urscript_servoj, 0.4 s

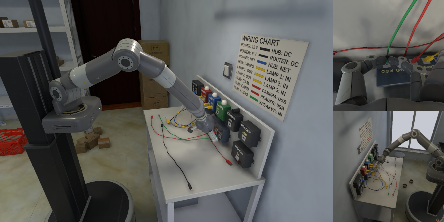R joints 22 58 27 85 -25 17 -96, 812 22 50, 47 21 -86, -18 97 14, 2, tips 0 -17 159, 30 126 156, 0 8 161, -30 124 158. Torso joints 780. Camera 507 -860 671, 4 89 -45, 100 -4 -1
servoj([0.3764, 1.0112, 0.4722, 1.4846, -0.4349, 0.2970, -1.6690])
rq_move(252)
set_thumb([0.000, -0.017, 0.159])
set_index([0.030, 0.126, 0.156])
set_middle([0.000, 0.008, 0.161])
set_ring([-0.030, 0.124, 0.158])
set_torso([0.780])

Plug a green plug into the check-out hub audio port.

servoj([0.3652, 1.0332, 0.4729, 1.4417, -0.4404, 0.3189, -1.6767])
rq_move(255)
set_thumb([0.000, -0.008, 0.154])
set_middle([0.000, -0.005, 0.153])
